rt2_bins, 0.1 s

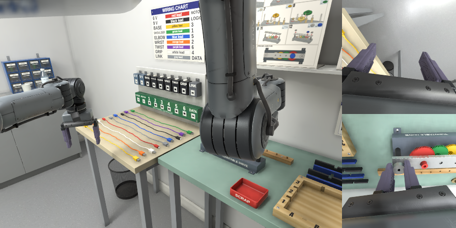R 314 -516 893, 15 -16 -97, 73 68 0, 24. L 481 108 896, 0 0 -100, 0 100 0, 94. Base. Camera -295 -109 1261, 93 -15 -35, -18 -98 -5

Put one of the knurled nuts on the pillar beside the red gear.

0 128 128 128 128 128 128 149 128 128 128 128 128 128 0 128 128 128
